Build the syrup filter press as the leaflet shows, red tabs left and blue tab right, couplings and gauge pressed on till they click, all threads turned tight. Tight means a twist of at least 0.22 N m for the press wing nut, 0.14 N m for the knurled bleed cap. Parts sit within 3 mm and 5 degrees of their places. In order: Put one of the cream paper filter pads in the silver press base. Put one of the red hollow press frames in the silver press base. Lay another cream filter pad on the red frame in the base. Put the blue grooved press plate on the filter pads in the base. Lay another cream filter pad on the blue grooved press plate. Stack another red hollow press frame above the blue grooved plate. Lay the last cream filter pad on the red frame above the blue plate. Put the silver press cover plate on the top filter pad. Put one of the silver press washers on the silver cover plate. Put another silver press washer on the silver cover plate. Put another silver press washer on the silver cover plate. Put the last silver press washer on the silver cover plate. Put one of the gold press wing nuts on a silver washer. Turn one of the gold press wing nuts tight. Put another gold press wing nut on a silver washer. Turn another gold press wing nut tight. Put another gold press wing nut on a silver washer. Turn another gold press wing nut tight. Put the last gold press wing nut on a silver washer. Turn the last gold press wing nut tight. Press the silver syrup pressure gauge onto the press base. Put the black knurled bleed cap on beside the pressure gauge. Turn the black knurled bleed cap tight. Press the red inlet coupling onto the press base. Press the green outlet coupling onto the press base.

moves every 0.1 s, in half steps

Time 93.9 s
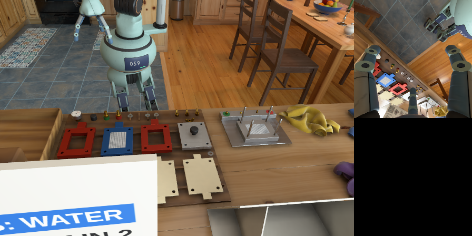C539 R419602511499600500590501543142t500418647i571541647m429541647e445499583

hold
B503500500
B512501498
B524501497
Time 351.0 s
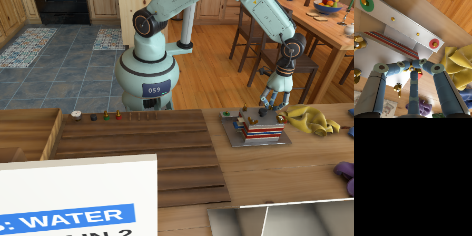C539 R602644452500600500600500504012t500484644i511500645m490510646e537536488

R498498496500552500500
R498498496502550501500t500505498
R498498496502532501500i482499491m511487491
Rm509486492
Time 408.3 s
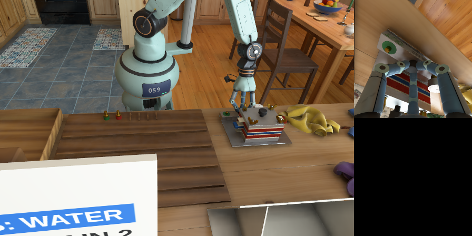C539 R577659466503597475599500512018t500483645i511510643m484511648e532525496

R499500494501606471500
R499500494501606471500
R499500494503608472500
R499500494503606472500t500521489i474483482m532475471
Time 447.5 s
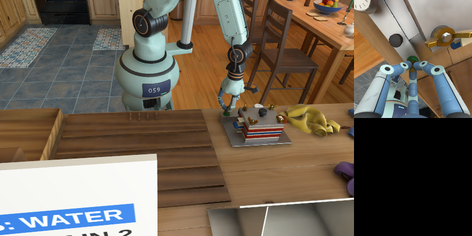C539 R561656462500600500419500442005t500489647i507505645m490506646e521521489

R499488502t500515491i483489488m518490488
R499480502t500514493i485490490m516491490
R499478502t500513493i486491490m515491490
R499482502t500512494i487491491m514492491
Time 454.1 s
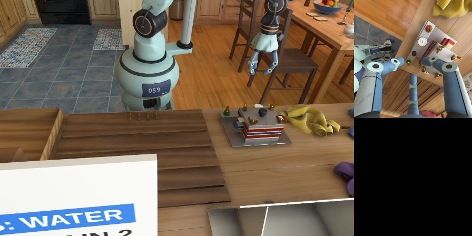C539 R585615472500600500510500400044t500470647i526515646m475515647e515511504

hold
hold
hold
hold
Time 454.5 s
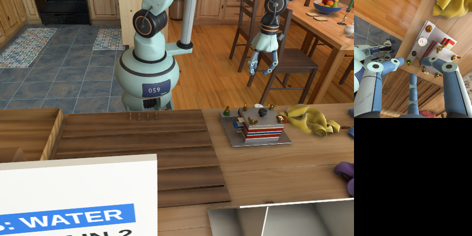C539 R585615472500600500510500400044t500470647i526515646m475515647e515511504

hold
hold
hold
hold
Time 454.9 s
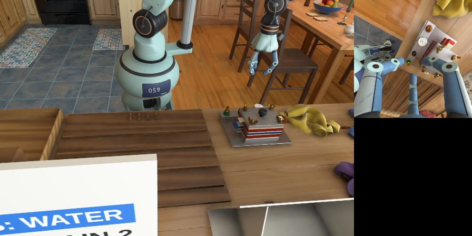C539 R585615472500600500510500400044t500470647i526515646m475515647e515511504

done
